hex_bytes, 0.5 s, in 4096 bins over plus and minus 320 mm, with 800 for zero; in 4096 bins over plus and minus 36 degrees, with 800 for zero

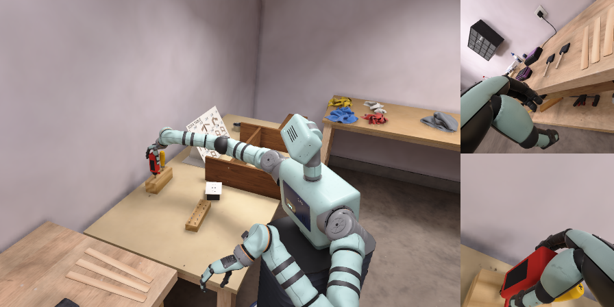R -386 877 1526, -10 99 -4, -75 -5 66, 72, tips 13 -3 104, 17 82 105, 3 82 106. L -17 774 637, -24 97 -10, 89 26 37, 43, tips 13 -12 104, 18 -67 105, 4 -67 106. Base. Camera 1787, 2 47 88, 100 -4 0

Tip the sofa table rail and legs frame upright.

7F27946B480080080019F800800800800800800800800800800800800800800800772800800800800800800800800800800800800
